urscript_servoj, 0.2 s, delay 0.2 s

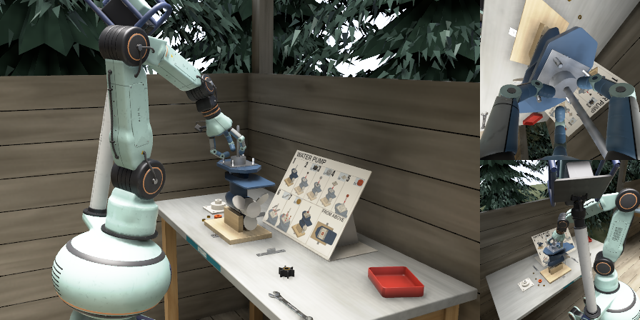R joints -28 -26 133 -29 42 47, 319 95 1007, 45 -3 -89, 89 -4 46, 46, tips 0 -17 133, 33 19 141, -33 19 142. Torso joints 141. Base. Camera -430 -1376 1313, 46 87 -20, 88 -47 0
servoj([-0.4941, -0.4476, 2.3193, -0.4982, 0.7302, 0.8232])
rq_move(173)
set_thumb([0.000, -0.017, 0.133])
set_index([0.033, 0.019, 0.141])
set_middle([-0.033, 0.019, 0.142])
set_torso([0.141])
set_base([0.000, 0.000, 0.0000])

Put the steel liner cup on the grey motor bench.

servoj([-0.4616, -0.3974, 2.3584, -0.5294, 0.6352, 0.8475])
rq_move(165)
set_index([0.036, 0.020, 0.142])
set_middle([-0.036, 0.020, 0.143])
